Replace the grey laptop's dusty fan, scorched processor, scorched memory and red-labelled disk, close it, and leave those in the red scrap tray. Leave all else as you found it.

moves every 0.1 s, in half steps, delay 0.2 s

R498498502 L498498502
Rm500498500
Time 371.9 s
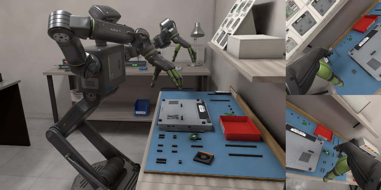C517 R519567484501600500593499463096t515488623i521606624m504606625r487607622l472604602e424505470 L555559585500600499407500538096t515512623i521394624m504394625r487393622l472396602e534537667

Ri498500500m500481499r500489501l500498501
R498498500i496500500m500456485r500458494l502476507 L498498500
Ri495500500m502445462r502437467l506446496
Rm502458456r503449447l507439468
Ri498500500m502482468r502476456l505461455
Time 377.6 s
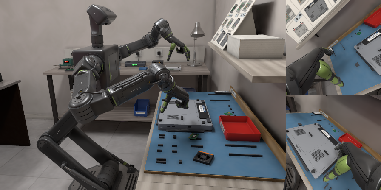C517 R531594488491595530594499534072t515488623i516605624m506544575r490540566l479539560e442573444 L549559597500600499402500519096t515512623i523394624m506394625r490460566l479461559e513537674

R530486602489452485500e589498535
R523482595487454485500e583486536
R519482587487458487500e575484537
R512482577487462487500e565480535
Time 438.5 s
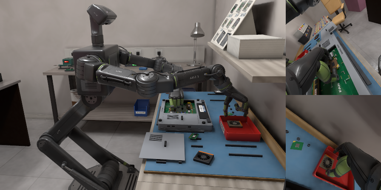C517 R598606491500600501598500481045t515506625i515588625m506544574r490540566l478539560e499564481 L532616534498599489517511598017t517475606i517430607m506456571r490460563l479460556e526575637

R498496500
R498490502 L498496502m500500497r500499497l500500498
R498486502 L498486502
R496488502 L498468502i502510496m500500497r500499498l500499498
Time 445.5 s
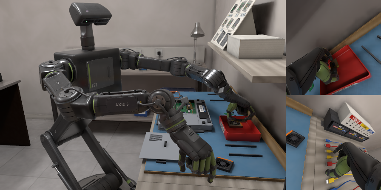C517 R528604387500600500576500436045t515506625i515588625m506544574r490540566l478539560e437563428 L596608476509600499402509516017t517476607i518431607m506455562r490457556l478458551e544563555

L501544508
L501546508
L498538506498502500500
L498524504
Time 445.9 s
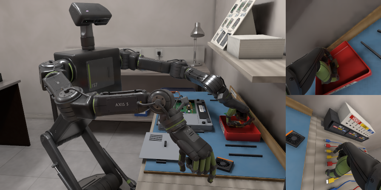C517 R528604387500600500576500436045t515506625i515588625m506544574r490540566l478539560e437563428 L596616477508600499402509517017t517476607i518431607m506455562r490457556l478458551e544566556

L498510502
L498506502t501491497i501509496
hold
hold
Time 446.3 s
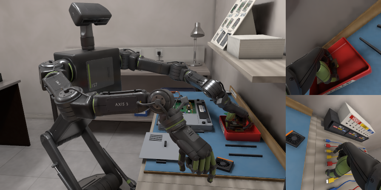C517 R528604387500600500576500436045t515506625i515588625m506544574r490540566l478539560e437563428 L596620477508600498402509518017t517476606i518431607m506455562r490457556l478458551e543569557

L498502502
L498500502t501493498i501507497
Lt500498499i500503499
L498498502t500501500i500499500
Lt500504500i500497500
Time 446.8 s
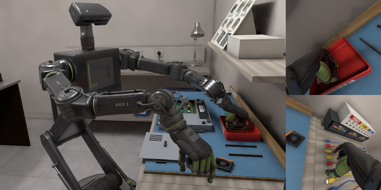C517 R528604387500600500576500436045t515506625i515588625m506544574r490540566l478539560e438563428 L596620477508600498402508518017t517475606i518431608m506455562r490457556l478458551e543569556

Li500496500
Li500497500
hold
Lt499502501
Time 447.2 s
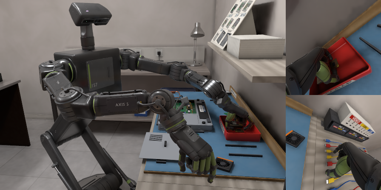C517 R528604387500600500576500436045t515506625i515588625m506544574r490540566l478539560e437563428 L596620477508600498402508518022t517478606i517428608m506455562r490457556l478458551e543569557

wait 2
R485498511 L498480502t499503501i499498500
R474498522 L498458502t499504501
R470498524 L498440500t500501500m500501504r500501502l500501501e504472500
R474498522 L496436502t501501500i500498500m500502507r500500504l500501503e506464498
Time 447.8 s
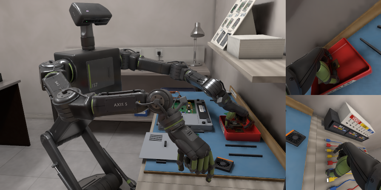C517 R527604389500600500576500435045t515506625i515588625m506544574r490540566l478539560e436564427 L597617477508600498402508518025t516481607i517426608m506455562r490457556l478458551e543568557

R483498513 L495442510m500502507r500501504
L488452523i500499500m500500506r500503504l501502506
L477470546500504502500m500499505r500503504l501501503
L467488569500506504500r500502504l500500503
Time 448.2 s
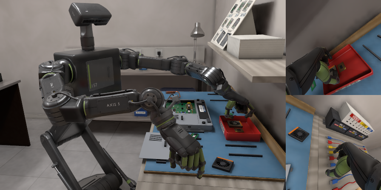C517 R522604392500600500576500435045t515506625i515588625m506544574r490540566l478539560e429566424 L596605479509600498402509518027t516482607i517424608m506458569r490458560l478459554e545562558

L458496583500506504500r500500502l500500502
L453498592502508504500m500500501r500500502
L451498594502508504500r500500502e498498604
L451498594500508506500l501500501e491492601
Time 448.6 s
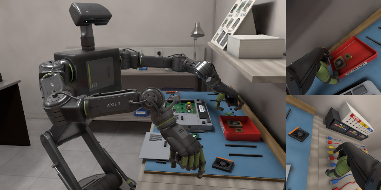C517 R522604392500600500576500436045t515506625i515588625m506544574r490540566l478539560e429565424 L587602497507600498403507523027t516483607i517424608m506456574r490460564l478461558e548562580

L451498594500508506500r500499501
L451498594502508506500
L451498594502508506500
L455498594500508504500
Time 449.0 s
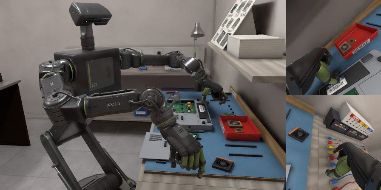C517 R522604392500600500576500436045t515506625i515588625m506544574r490540566l478539560e429565424 L578602515504600498404504528027t516483607i517424608m506457574r490460566l479461559e546560597

L475498592500502504500
L503498590500496504500
L538498579500488504500
L565498567500480502500
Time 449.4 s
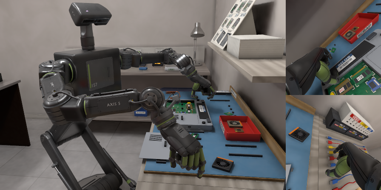C517 R522604392500600500576500436045t515506625i515588625m506544574r490540566l478539560e429565424 L571602535501600499405502531027t516483607i517424608m506457574r490460566l479461559e538558618

L579498558502478500500
L583498558502478500500
R498498500 L583498558500476500500
L578498556500476500500
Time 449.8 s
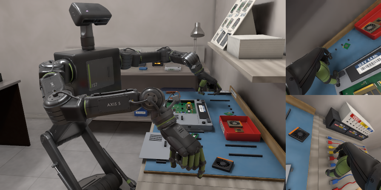C517 R523604392500600500576500436045t515506625i515588625m506544574r490540566l478539560e429565424 L586602550500600499401500517027t516483607i517424608m506457574r490460566l479461559e533557626

L559496544500482498500
L538496527500488498500
L519496513
hold
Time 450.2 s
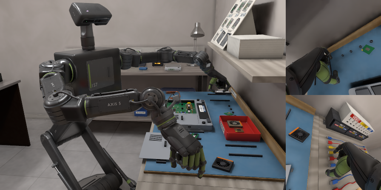C517 R523604392500600500576500436045t515506625i515588625m506544574r490540566l478539560e429565424 L602602560500600499400500502027t516483607i517424608m506457574r490460566l479461559e533557626

hold
L496498500
hold
hold
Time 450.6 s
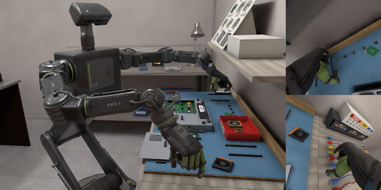C517 R523604392500600500576500436045t515506625i515588625m506544574r490540566l478539560e429565424 L604602561500600499400500500027t516483607i517424608m506457574r490460566l479461559e534557625

R496498498
hold
hold
hold
B500501503
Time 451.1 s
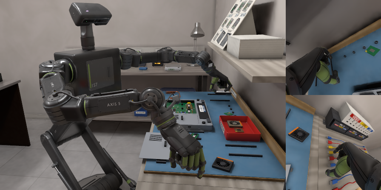C517 R522604392500600500576500436045t515506625i515588625m506544574r490540566l478539560e429565424 L604602561500600499400500500027t516483607i517424608m506457574r490460566l479461559e534557625

B499502513
R498498500 B499503528
B498505542
B498507554
B497509562
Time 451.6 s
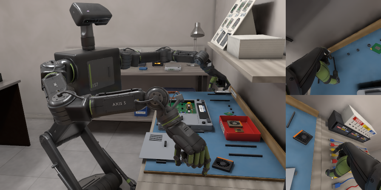C517 R529604396500600500579500439045t515506625i515588625m506544574r490540566l478539560e434565425 L603602569500600499400500496027t516483607i517424608m506457574r490460566l479461559e530557631

B497509568
B497509571
B497509571
B497509568
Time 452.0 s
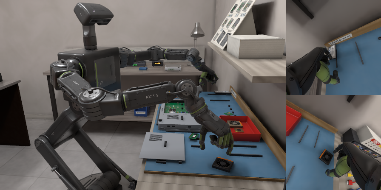C517 R556604422500600500589500454045t515506625i515588625m506544574r490540566l478539560e457565432 L597602605500600499402500478027t516483607i517424608m506457574r490460566l479461559e514557652

B497508561
B498507551
B499506540
B499504527
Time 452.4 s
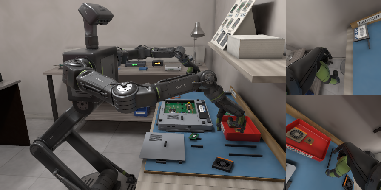C517 R581604459500600500597500476045t515506625i515588625m506544574r490540566l478539560e485565448 L580603647500600499410500457027t516483607i517424608m506457574r490460566l479461559e487557675

B499501512
hold
hold
hold
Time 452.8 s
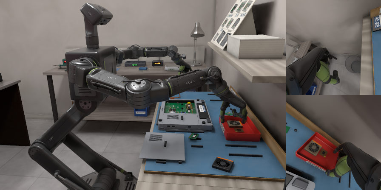C517 R587604471500600500598500482045t515506625i515588625m506544574r490540566l478539560e491565452 L573603658501600499413500451027t516483607i517424608m506457574r490460566l479461559e480557679

hold
hold
hold
R498498498
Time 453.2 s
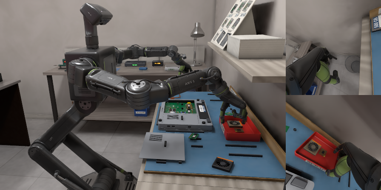C517 R587604470500600500598500482045t515506625i515588625m506544574r490540566l478539560e490565452 L573602657501600499413500451027t516483607i517424608m506457574r490460566l479461559e481557678

hold
hold
R489498519t500502500i500495500
R479498544502500500500t500511500i500487500
R467498569504500500500i500487500
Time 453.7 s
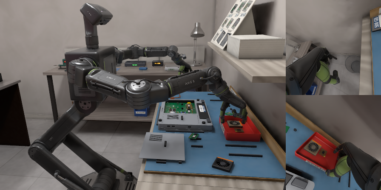C517 R587604470500600500598500482045t515506625i515588625m506544574r490540566l478539560e490565452 L573602658501600499413500451027t516483607i517424608m506457574r490460566l479461559e481557678

R460496587506500500500t500510500i500488500
R457496597506498500500t500509500i500488500
R457498599506498500500t500508500i500493500
R457498597506500500500t500510500i500495500e514504521
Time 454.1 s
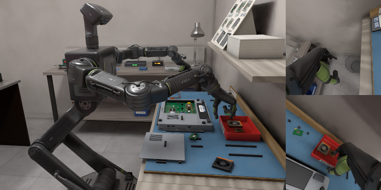C517 R580604487501600503598500482026t515517625i515573625m506544574r490540566l478539560e490568452 L573602658501600499413500451027t516483607i517424608m506457574r490460566l479461559e481557678

R457498597506500500500t501501499i501497499
R457496599506498500500t501508498i501489498m500500498r500500498l501501498
R457498597506498500500t500503499i500498499m499500500r500501500l501500500
R457496597506500500500t501511498i501493498m500500498r500500499l500500499
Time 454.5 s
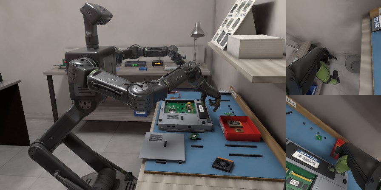C517 R573604507502600507598500483014t515526625i515566625m506544574r490540566l478539560e492569456 L573602658501600499413500451027t516483607i517424608m506457574r490460566l479461559e481557678

R457496597506500500500t499500501i499504501m500500501r500500501l500500501e524504546
R461498589506498500500t500502500i500498500
R466500577504498500500t499495501i499506502
R476510552t500498501i500503501
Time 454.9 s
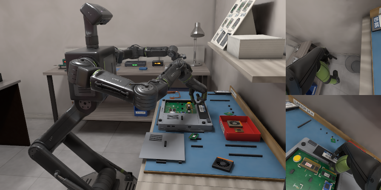C517 R563604532502599512599500483006t515532623i516561624m506544573r490540565l479539559e498572467 L573603658500600499413500451027t516483607i517424608m506457574r490460566l479461559e481557678

R486520527502500500500t500498501i499503501
R495514508
hold
R498498498
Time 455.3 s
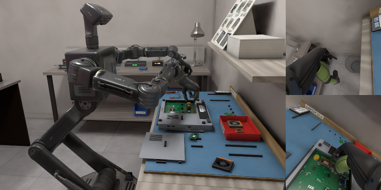C517 R559607542502599513599500484010t515529624i515564625m506544574r490540566l479539559e499574472 L573602658501600499413500451027t516483607i517424608m506457574r490460566l479461559e481557678

hold
R498500500
R496508500502498498500
R492518501
R492522501502498498500
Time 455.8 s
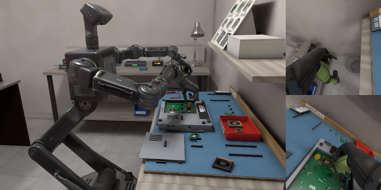C517 R559607543502599514599500484010t515529625i515565625m506544574r490540566l479539559e499574472 L573602658501600499413500451027t516483607i517424608m506457574r490460566l479461559e481557678

R494520500502498498500
R496512498
hold
hold
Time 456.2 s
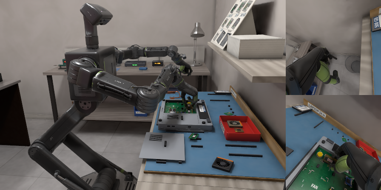C517 R558612543504599515599498486010t515529625i515564625m506544574r490540566l479539559e498578471 L573602658501600499413500451027t516483607i517424608m506457574r490460566l479461559e481557678

R498506498
Rt500501500i501495500
R496506498
hold
Ri501494500
Ri501493500
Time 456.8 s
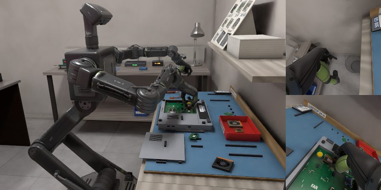C517 R558612543504599515599498486010t515529625i516563626m506544574r490540566l479539559e498578471 L573602658501600499413500451027t516483607i517424608m506457574r490460566l479461559e481557678

Ri501493500
Ri501491499
Ri501490498
Rt500507499i501489497
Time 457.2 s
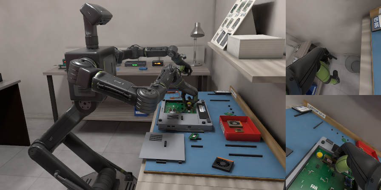C517 R558611543505599515599497485009t515528625i516561627m506544574r490540566l479539559e498578471 L573602658501600499413500451027t516483607i517424608m506457574r490460566l479461559e481557678

Rt501512497i502487495m500500497r500500497l500500498
Rt501514496i503486494l501500497
Rm500500497r500500497
Ri502485495m500500497r500500497l501501497
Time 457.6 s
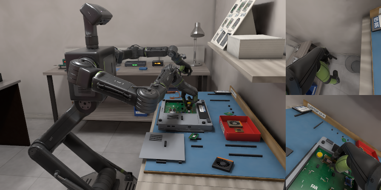C517 R558611543505599515599498486005t515530625i516557626m506544573r490540564l479539558e498578471 L573602658501600499413500451027t516483607i517424608m506457574r490460566l479461559e481557678

Rm500500497r500500497
hold
R496508498m500500497r500501497l500500498
R496494498
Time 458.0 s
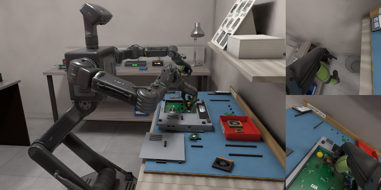C517 R558611543504599515599498486005t515530624i516557626m506544569r490540561l479540555e498578471 L573602658501600499413500451027t516483607i517424608m506457574r490460566l479461559e481557678

R496476496
R499460492t500511497i502487495m500500497r500501498l500501498e506476496
R505456482t500508498i502491497e503472488
R513472461500502500500t500507499i501492498m500501499l500501499e496482478
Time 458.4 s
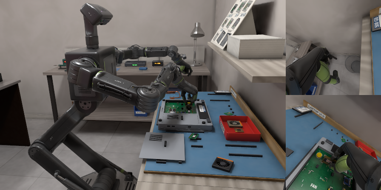C517 R558607543504599515599499486005t516530624i516556626m506544566r490541558l479540553e498575470 L573603658500600499413500451027t516483607i517424608m506457574r490460566l479461559e481557678

R523488438r500501501l500500501
R534498419m500500502r500500502
R539500409500502500500
R539500407
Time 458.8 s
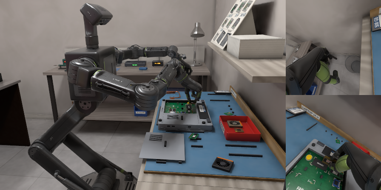C517 R563604530504599515599499485005t515530625i516556627m506545565r490542558l478541553e496573463 L573602658501600499413500451027t516483607i517424608m506457574r490460566l479461559e481557678

R539500407500502500500
R537500407500502502500e482490467
R539500405e484486471
R539498405500502500500
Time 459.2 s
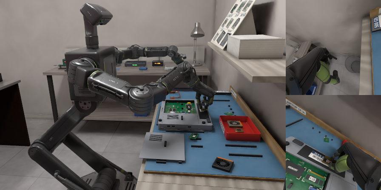C517 R571604512503599515599499483005t515530625i516556627m506544566r490542559l478541553e492572456 L573602658501600499413500451027t516483607i517424608m506457574r490460566l479461559e481557678

R539500405t500507498i501492497l501499501
R539500407500502500500t500508498i501491497l501500500
R539498405t500510497i502490496m500500499r499501499
R539498407500502500500t500511497i502489496m500501498r499501498l500501498
